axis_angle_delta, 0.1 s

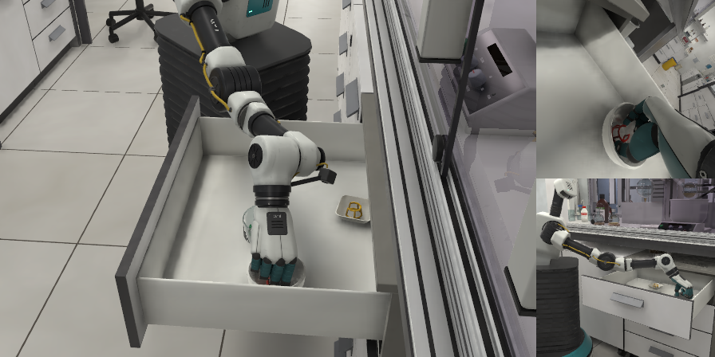R 737 -470 30, -7 -12 -99, 87 -50 0, 18, tips 15 24 125, 15 70 125, 7 44 66, -10 41 59, -21 40 54. Camera 1294 -947 776, -63 52 -58, 64 77 -1

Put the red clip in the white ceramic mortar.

position: 0.0 -0.1 0.6; gripper: 1.9; thumb: 0.0 0.0 0.0; index: 0.0 0.1 0.0; middle: 0.0 0.0 0.1; ring: 0.0 0.0 0.0; little: 0.0 0.0 0.0
